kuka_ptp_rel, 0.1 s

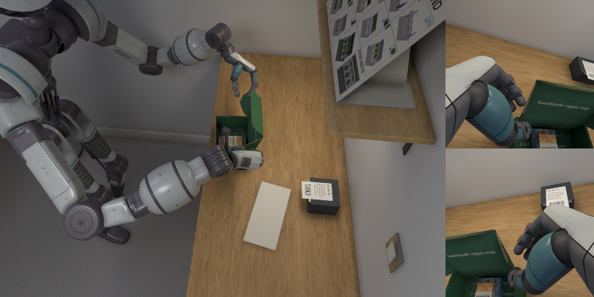R joints 64 32 -48 90 72 -62 54, 769 -9 1055, -26 69 -68, 96 10 -26, 30, tips 22 33 153, 30 83 155, 6 83 154. L joints 31 28 3 114 43 -88 62, 685 275 1061, 15 -69 -71, -85 -46 26, 30, tips 21 -33 153, 30 -83 154, 6 -83 155. Torso joints 547. Base. Camera 916 -831 2220, -16 56 -81, 96 28 0

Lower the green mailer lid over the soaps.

R: PTP_REL {A1 0.59, A2 -1.64, A3 0.74, A4 -4.28, A5 3.87, A6 -0.34, A7 -7.23}
R: GRIP(29.1)
L: PTP_REL {A1 0.70, A2 0.62, A3 0.70, A4 -2.86, A5 4.36, A6 0.98, A7 -4.88}
L: GRIP(29.3)
